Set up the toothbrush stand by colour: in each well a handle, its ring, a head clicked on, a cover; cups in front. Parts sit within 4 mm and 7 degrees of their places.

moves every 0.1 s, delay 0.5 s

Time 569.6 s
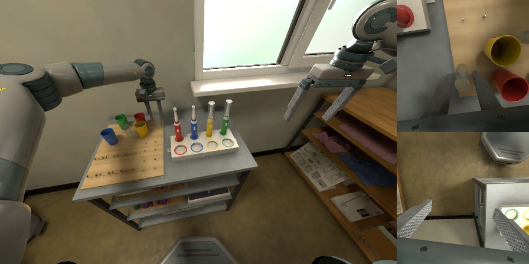C544 R596575342500600500400500499128e653535285 L443619396499600500402499481042e394539328

hold
L500497499500500500494
L502488498
L506477496
L515463491
L525453486
L533446483
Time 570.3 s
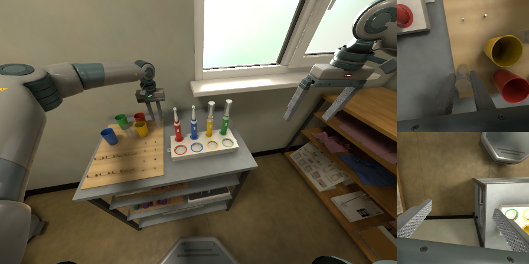C544 R596575342500600500400500499128e653535285 L443620396499600500402499481031e394539328

L537444481
L538444480
L539446479e522469500
L540446479e524468499
L540445479e527468499
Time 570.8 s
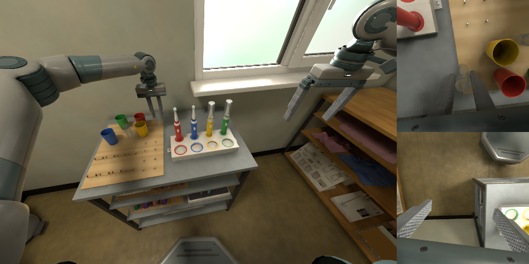C544 R596575342500600500400500499128e653535285 L449608394499600500402499481031e396532328

L540445479e529470499
L540446479e530471498
L541447479e532471497
L542448478
L543452478
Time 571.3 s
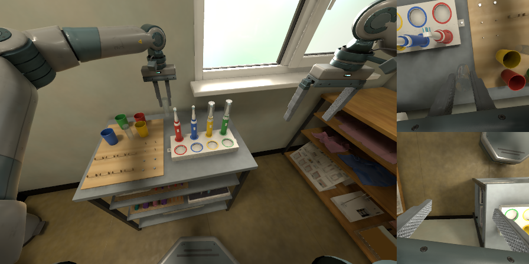C544 R596575342500600500400500499128e653535285 L465585386499600500402499481031e404519327

L542460478
L536480481
L527499485
L516516490500500499500
L507523494
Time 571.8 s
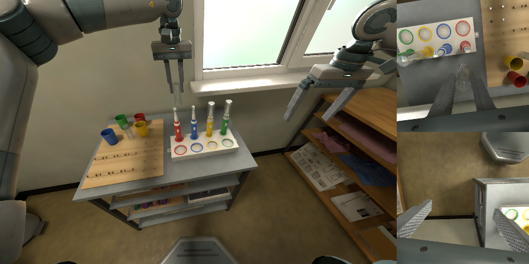C544 R596575342500600500400500499128e653535285 L482564378499600500402499481031e417506326

L502519497
hold
hold
hold
hold
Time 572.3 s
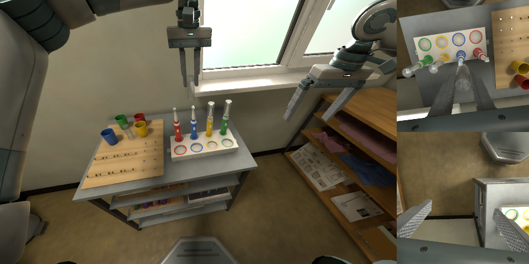C544 R596575342500600500400500499128e652535285 L495559372499600500402499481031e423504327

hold
L498506499
L499514499
L499527499e498511505
L499537499
